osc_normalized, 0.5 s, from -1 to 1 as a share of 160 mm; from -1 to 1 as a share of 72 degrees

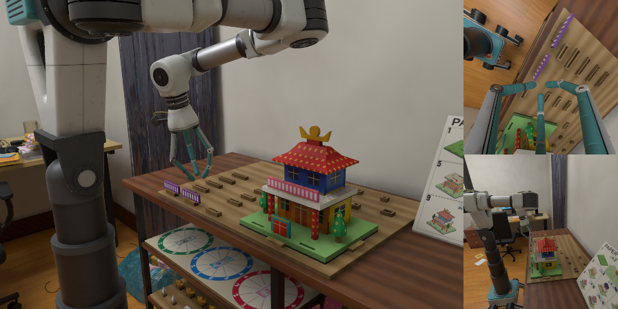R 359 92 108, 22 -1 -98, 98 0 22, 23, tips 0 -18 199, 15 9 199, -15 9 200. Base. Camera -213 -733 432, 63 74 -26, 76 -65 -4

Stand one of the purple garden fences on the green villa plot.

[-0.005, 0.111, -0.176, 0.000, 0.000, 0.000, 0.74, 0.000, 0.000, 0.000, 0.000, 0.000, 0.000, 0.000, 0.000, 0.000, 0.000, 0.000, 0.000]
